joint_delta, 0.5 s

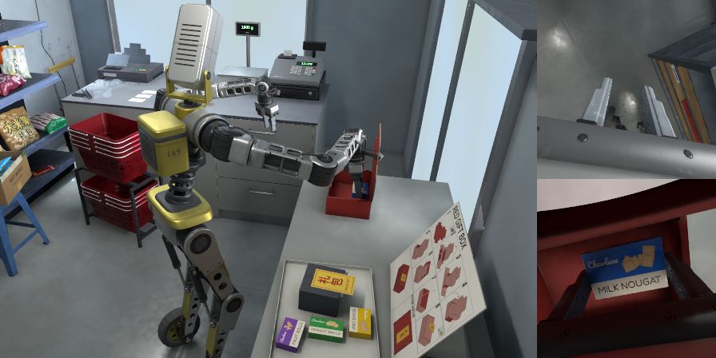R joints 73 47 -75 79 66 -88 77, 546 -329 948, 14 -15 -98, -73 -69 0, 85. L joints 73 43 -66 92 68 -95 49, 528 230 1002, 20 3 -98, 9 -100 -1, 36. Torso joints 460. Base. Camera -566 -1323 1801, 50 71 -49, 82 -57 1

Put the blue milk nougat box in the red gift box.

R457484462461483581503496 B500500500
